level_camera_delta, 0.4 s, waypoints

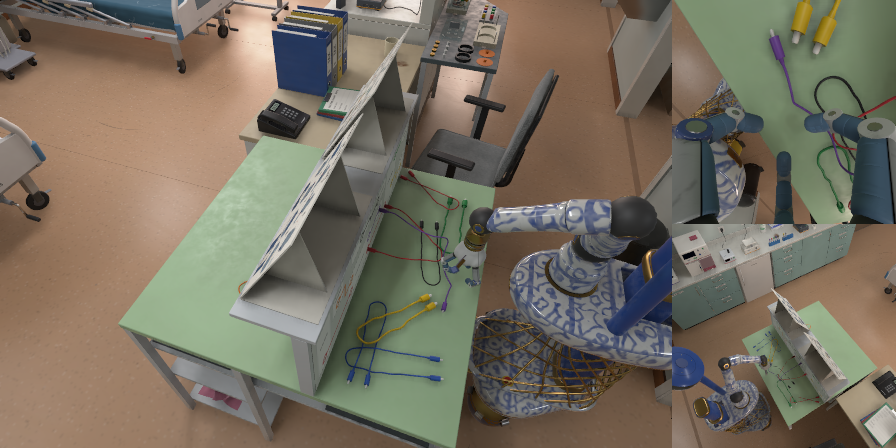R 396 1095 751, 0 100 0, -30 0 95, 50, tips 0 -33 134, 29 16 134, -28 16 134. Base. Camera 1185, 0 75 66, 100 0 0

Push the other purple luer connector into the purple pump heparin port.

R496503496501487505477t500512499i490494499m509494499 B500500500
